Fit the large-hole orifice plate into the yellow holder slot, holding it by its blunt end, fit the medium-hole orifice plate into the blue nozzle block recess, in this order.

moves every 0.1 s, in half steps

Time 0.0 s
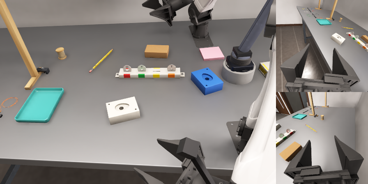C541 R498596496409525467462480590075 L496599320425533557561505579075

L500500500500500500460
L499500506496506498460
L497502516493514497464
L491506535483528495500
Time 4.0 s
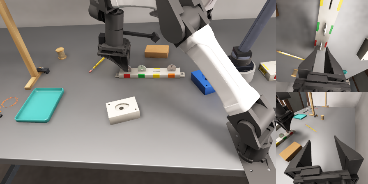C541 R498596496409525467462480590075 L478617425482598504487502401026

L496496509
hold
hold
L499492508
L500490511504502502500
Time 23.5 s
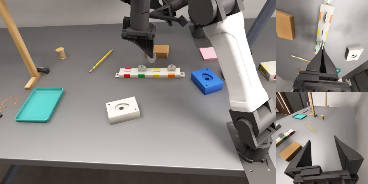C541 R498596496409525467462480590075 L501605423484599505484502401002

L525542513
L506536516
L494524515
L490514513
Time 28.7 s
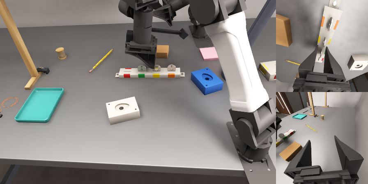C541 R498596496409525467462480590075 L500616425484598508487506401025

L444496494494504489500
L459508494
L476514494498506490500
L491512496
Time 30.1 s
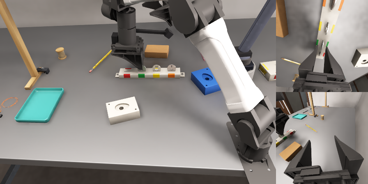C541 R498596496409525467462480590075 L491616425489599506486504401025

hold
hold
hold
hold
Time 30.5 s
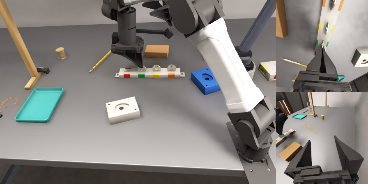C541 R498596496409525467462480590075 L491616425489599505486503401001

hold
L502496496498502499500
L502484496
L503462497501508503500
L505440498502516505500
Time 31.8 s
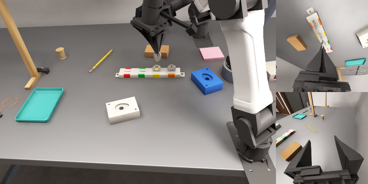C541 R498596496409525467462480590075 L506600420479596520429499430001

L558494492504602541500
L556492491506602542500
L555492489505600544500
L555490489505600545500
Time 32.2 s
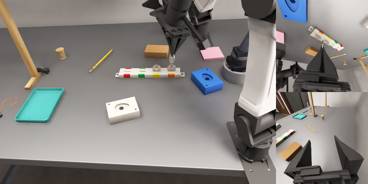C541 R498596496409525467462480590075 L518600416477592531406486469001

L556490487505598545500
L556490487506598548500
L555490484506596548500
L555490482507596551500
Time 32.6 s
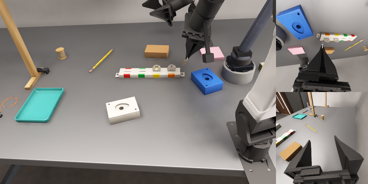C541 R498596496409525467462480590075 L529600412477587543406469513001

L556490480507596551500
L558490481509594551500
L559490479508592553500
L558492481510590554500
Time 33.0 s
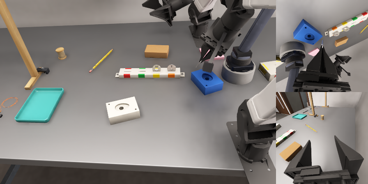C541 R498596496409525467462480590075 L540600407482581556429450550001

L549500486510584554500
L536510492511578550500
L523520501510566543500
L513522510511554535500
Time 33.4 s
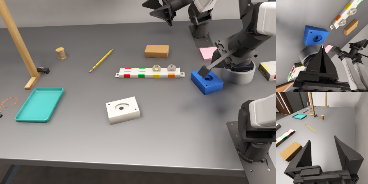C541 R498596496409525467462480590075 L546603403487576564463437568001

L508516517509538524500
L505508519509526515500
L505498519509516508500
hold
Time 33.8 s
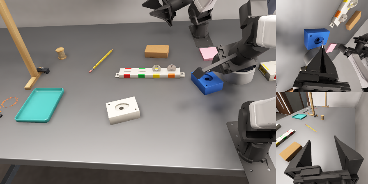C541 R498596496409525467462480590075 L546606403489574566476433570001

hold
hold
L502500510504502502500
L502508512504498500500
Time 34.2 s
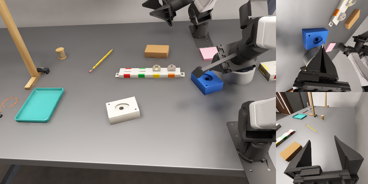C541 R498596496409525467462480590075 L547606404490573568477432570001

L500514515504496500500
L497516518506494501500
L496514520
L497510523508498501500
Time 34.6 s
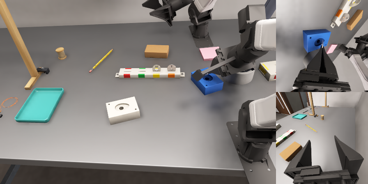C541 R498596496409525467462480590075 L547609405489573567477432570001

L498504521
L498498519507500499500
L501498513504502500500
hold
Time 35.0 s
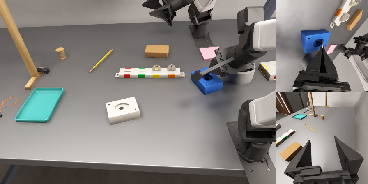C541 R498596496409525467462480590075 L546610407488572568477431569001

hold
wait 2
L502498505503502499539
hold
hold
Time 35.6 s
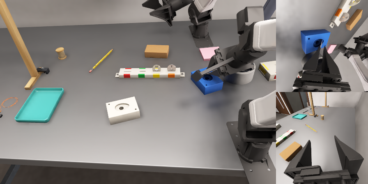C541 R498596496409525467462480590075 L546610407488572569477431568023

hold
hold
hold
L504500502
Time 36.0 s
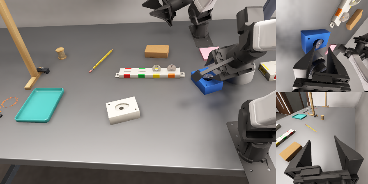C541 R498596496409525467462480590075 L546610408488572569476431568040

L504502495499502502500
L505504489
L504504486497502501500
L502498486
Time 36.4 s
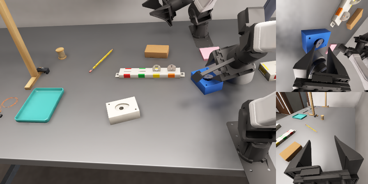C541 R498596496409525467462480590075 L547610407489571569477431568040

L500490489497500501500
L499472491
L499452493
L497436492
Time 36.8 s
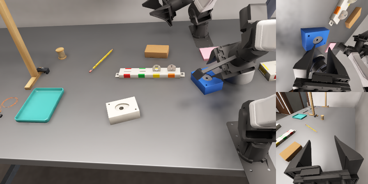C541 R498596496409525467462480590075 L548608407490571570478430568040

L497430488
L496440483
L495456481
L496478479
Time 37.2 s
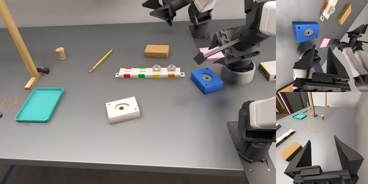C541 R498596496409525467462480590075 L548596408490569572478428566040

L495494481
L496502485493498501500
hold
hold
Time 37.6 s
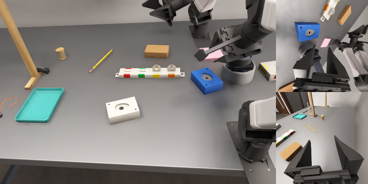C541 R498596496409525467462480590075 L548594406490571569478430568040

hold
hold
hold
hold
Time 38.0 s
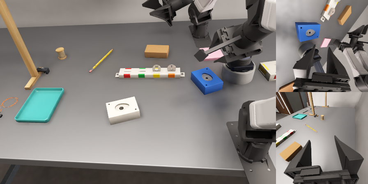C541 R498596496409525467462480590075 L548594406490571569478430569040

hold
hold
hold
hold
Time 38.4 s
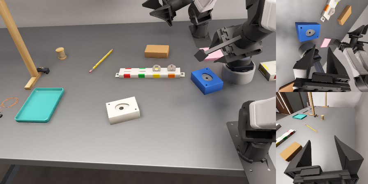C541 R498596496409525467462480590075 L548594406490571569478430569040

done
